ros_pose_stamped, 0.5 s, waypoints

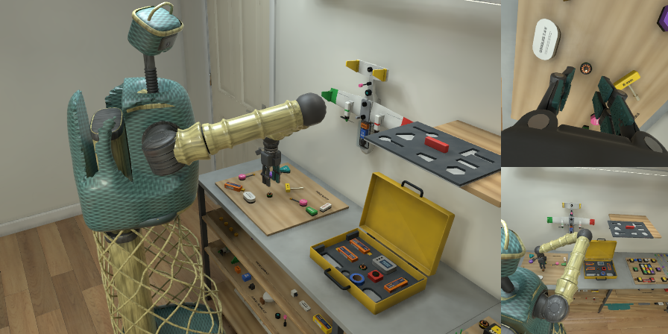R 541 171 111, 1 0 -100, 92 40 0, 44. Base. Camera 81 -1703 1188, 17 87 -46, 98 -20 -2
pose: {position: {x: 0.5407, y: 0.1713, z: 0.1110}, orientation: {x: 0.549, y: 0.836, z: 0.000, w: 0.003}}
gripper: {position: 0.0436}
base: {forward: 0.0000, left: 0.0000, turn_left: 0.000}

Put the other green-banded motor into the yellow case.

pose: {position: {x: 0.5371, y: 0.1806, z: 0.0989}, orientation: {x: 0.549, y: 0.836, z: 0.002, w: 0.003}}
base: {forward: 0.0001, left: 0.0000, turn_left: 0.000}
